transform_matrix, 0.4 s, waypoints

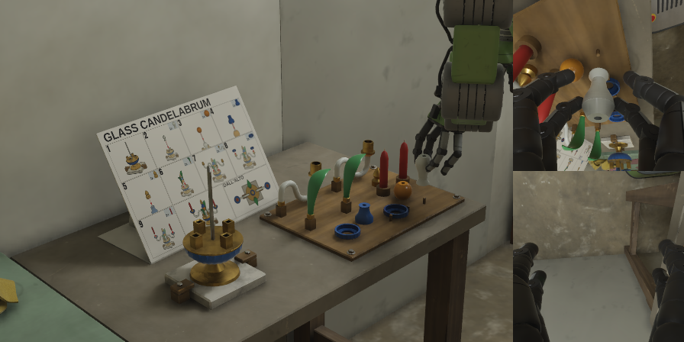R 390 -425 974, 0 1 -100, 6 100 1, 126, tips 18 -74 147, 18 74 147, -18 74 147, -18 -74 147. L 368 -101 898, 14 33 -94, -93 38 -1, 52, tips 18 34 147, 18 -34 146, -18 -24 149, -18 24 149. Base. Camera -709 1431 1692, 68 -62 -40, -68 -73 -3
right matrix: -0.998 0.057 -0.002 0.390 0.057 0.998 0.005 -0.425 0.003 0.005 -1.000 0.974; gripper: 0.126; thumb: 0.018 -0.074 0.147; index: 0.018 0.074 0.147; middle: -0.018 0.074 0.147; ring: -0.018 -0.074 0.147
left matrix: -0.351 -0.926 0.140 0.368 -0.867 0.377 0.325 -0.101 -0.354 -0.007 -0.935 0.898; gripper: 0.052; thumb: 0.018 0.034 0.147; index: 0.018 -0.034 0.146; middle: -0.018 -0.024 0.149; ring: -0.018 0.024 0.149
base: 0.000 0.000 0.000

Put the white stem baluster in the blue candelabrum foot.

right matrix: -0.998 0.057 -0.002 0.390 0.057 0.998 0.005 -0.425 0.002 0.004 -1.000 0.975
left matrix: -0.558 -0.800 0.219 0.391 -0.747 0.599 0.287 0.043 -0.362 -0.004 -0.932 0.971; thumb: 0.018 0.034 0.146; middle: -0.018 -0.011 0.146; ring: -0.018 0.011 0.146
